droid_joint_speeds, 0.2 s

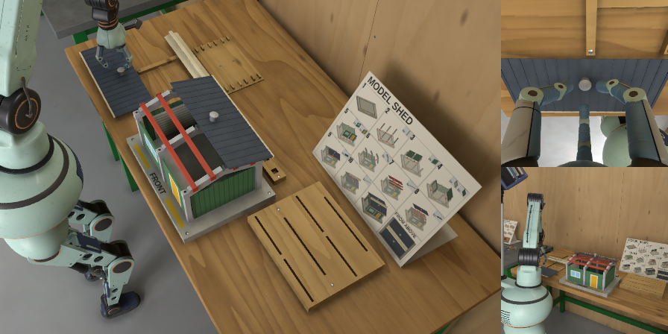R joints -36 22 120 -8 32 164, 322 247 52, 0 0 -100, -51 -86 0, 41, tips 0 -29 146, 25 15 147, -25 14 147. Torso joints 285. Base. Camera 47 -1061 1218, 30 51 -81, 86 -50 0

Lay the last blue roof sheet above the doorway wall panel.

[0.02, 0.14, 0.03, -0.04, -0.17, 0.03, 0.71, 0.000, 0.000, 0.000, 0.000, 0.000, 0.000, 0.000, 0.000, 0.000, 0.000, 0.000, 0.000, 0.00]
